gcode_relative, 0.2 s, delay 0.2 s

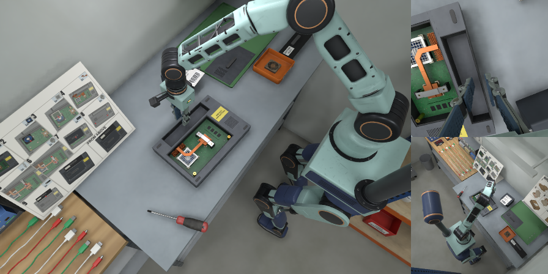R 547 234 50, 0 0 -100, 100 -6 0, 26. Base. Camera 177 574 884, 27 -36 -89, -79 -61 0

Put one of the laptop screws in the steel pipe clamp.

G91 G1 X-36.5 Y17.2 Z2.3 A0.0 B0.0 C0.0 S22.0
